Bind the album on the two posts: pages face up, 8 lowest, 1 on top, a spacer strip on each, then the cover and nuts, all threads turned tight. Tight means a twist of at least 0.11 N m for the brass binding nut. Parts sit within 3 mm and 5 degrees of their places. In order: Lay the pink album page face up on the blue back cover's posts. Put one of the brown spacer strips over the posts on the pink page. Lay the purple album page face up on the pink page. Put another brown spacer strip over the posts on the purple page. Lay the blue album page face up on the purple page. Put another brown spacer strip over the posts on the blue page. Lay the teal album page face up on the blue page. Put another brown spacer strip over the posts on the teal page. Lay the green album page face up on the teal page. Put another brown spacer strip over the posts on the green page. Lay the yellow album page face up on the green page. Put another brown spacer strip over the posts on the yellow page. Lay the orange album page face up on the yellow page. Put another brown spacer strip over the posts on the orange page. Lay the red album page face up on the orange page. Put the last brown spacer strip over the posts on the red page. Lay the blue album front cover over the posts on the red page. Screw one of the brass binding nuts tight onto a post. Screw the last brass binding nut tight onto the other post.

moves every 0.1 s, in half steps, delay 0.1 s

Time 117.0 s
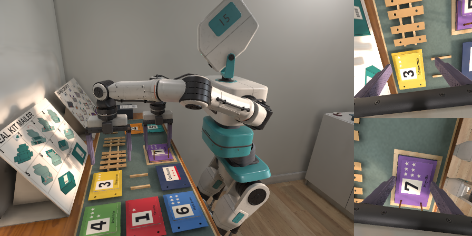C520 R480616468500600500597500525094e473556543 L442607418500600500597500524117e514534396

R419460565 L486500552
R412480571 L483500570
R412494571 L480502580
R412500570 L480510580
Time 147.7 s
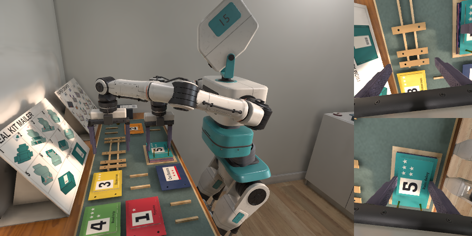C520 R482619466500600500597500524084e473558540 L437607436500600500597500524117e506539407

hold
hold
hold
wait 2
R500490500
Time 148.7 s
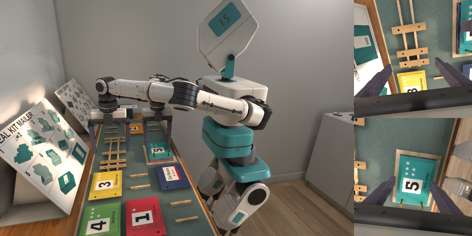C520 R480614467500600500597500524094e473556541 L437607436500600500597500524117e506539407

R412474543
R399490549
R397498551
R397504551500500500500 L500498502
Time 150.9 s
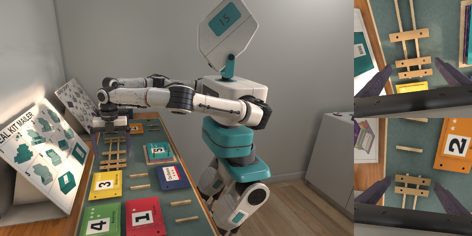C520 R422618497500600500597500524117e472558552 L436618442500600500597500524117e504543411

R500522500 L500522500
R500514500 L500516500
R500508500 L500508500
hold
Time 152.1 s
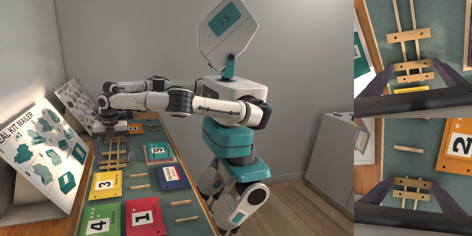C520 R422623497500600500597500524105e472560552 L436623442500600500597500524104e504546410

hold
R500500500
L500500500500500500494
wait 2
L502490500
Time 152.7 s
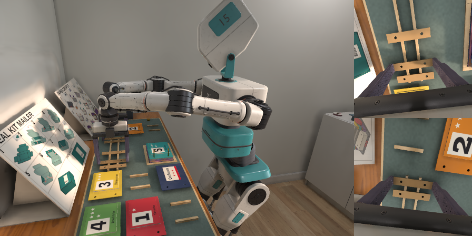C520 R422623497500600500597500524105e472560552 L436623442500600500597500524104e504546410

L507476505
L526454518
L546438531
L568440545
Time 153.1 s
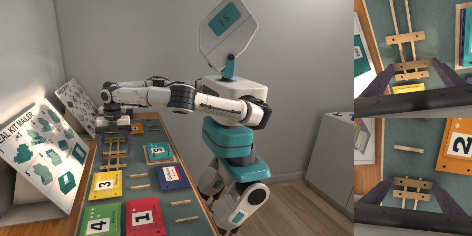C520 R422623497500600500597500524105e472560552 L440615444499600500597501524104e505542409

L583454553
L590474556
L592492559
L592502561
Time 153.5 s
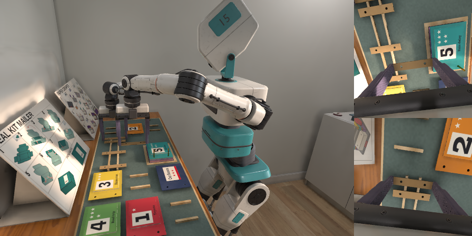C520 R422623497500600500597500524105e472560552 L458607456499600500597501524104e511531403

L590504560
L579504553
L566504543e506478513
L544504529
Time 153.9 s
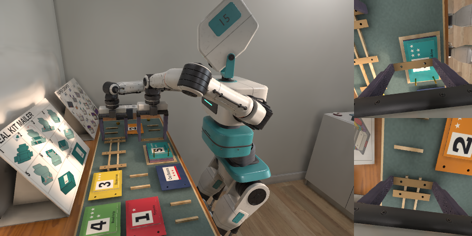C520 R422623497500600500597500524105e472560552 L477607468499600500597501524104e514526404

L522502516
L507502505
hold
L500500500
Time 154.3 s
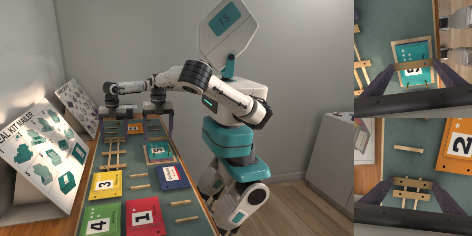C520 R422623497500600500597500524105e472560552 L481608471500600500597500524104e514524405

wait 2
L501500492
L505500483
L510502459
L516502436
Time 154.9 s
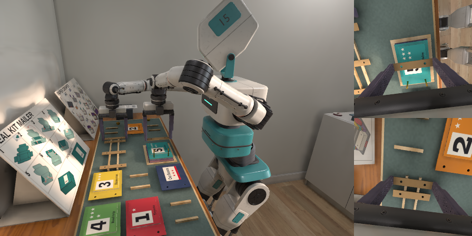C520 R422623497500600500597500524105e472560552 L482608469500600500597500524104e515524404

L519502426
L519504428
L512504449
L506504475
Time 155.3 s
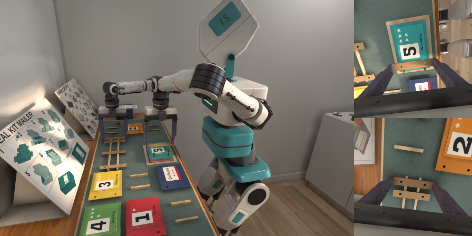C520 R422623497500600500597500524105e472560552 L485609454499600501597500524104e523525390

L502506488
L501508494
L501508496
L500510498
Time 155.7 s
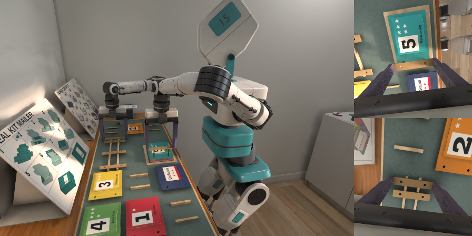C520 R422623497500600500597500524105e472560552 L486610450500600500597500524104e524526387

L502518500
L500528500
L500530500
L500530500
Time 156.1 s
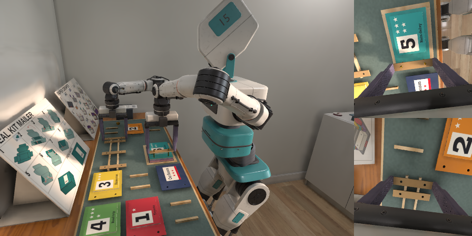C520 R422623497500600500597500524105e472560552 L486614450500600500597500524104e524528387

L500524500
L500516502500500500510
hold
hold
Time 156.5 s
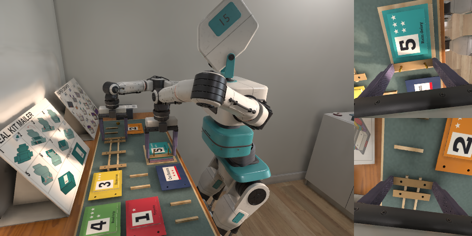C520 R422623497500600500597500524105e472560552 L486619450500600500597500524104e522530387

hold
hold
hold
L500490500
L500478498
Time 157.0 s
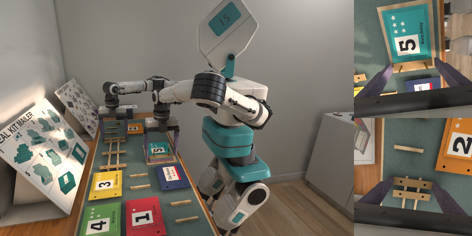C520 R422623497500600500597500524105e472560552 L486619450500600500597500524114e522530387

L499458496
L496444489500500500481
L485454465
L473474437
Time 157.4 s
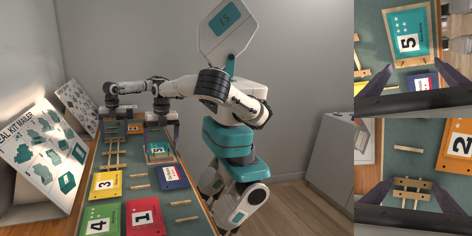C520 R422623497500600500597500524105e472560552 L486610449500600500597500524114e525527386

L463488409
L456498390
L451502381
L450500377e527518472
